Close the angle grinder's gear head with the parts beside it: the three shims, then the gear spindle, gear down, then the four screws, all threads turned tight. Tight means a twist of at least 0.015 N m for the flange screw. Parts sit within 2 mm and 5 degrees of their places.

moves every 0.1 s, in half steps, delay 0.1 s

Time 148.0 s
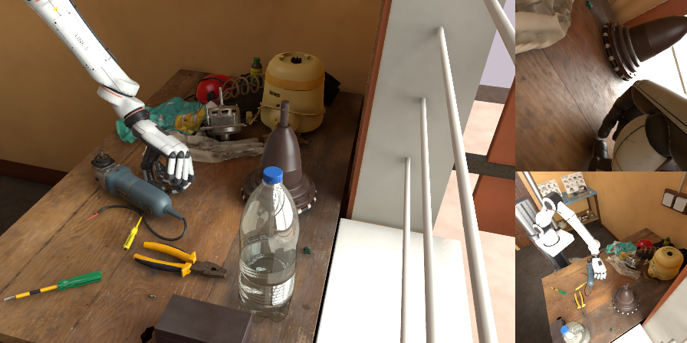C535 R448687494494590456599500486000t524554655i526580657m509562605r486557594l470556584e366542499

Rt500504500i500496500
Rt500504500i500496500
Rt500500499i500499499
Rt501502498i501497498m500500497r500500497l501500498
Rt501503498i501496498m500499495r500500496l501501496
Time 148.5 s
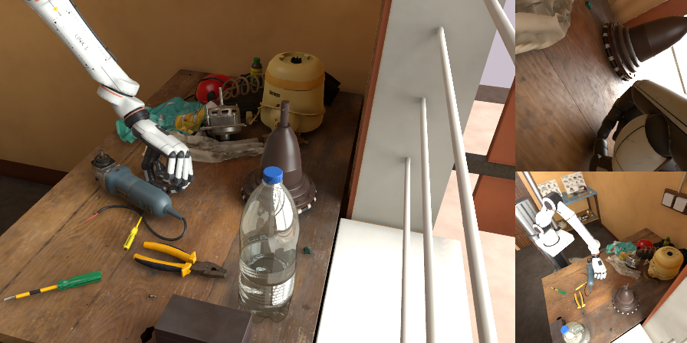C535 R448687494494590456599500486000t524557655i526578656m509562604r486558593l470556584e366542499

Rt500502499i500498499r500500496
Rt500503499i500497499m500500495r499500496l500501496
Rt500502499i500498499m500500496r499500496l500500497
R509492504m500501497r500501497l500501497
R525484514
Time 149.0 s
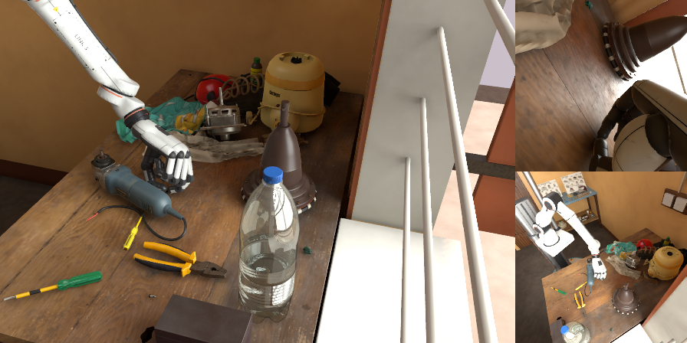C535 R448687494494590456599500486000t524556655i526578656m509561597r486558586l469557578e366542499

R540486522l501500500
R547494525
R553498527
R553498527
R544500523
